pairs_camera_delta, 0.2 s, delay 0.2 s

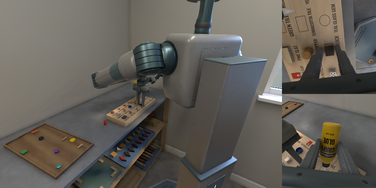R -30 -64 1283, -86 51 2, -6 -14 99, 42. L -3 82 1207, -2 92 40, 84 23 -48, 35. Base. Camera 614, 2 -92 -40

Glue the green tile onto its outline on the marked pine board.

R: position x=+0 y=+0 z=+0 grip=-4 | L: position x=-3 y=-25 z=-15 rotation rx=+0.1 ry=+0.0 rz=+0.1
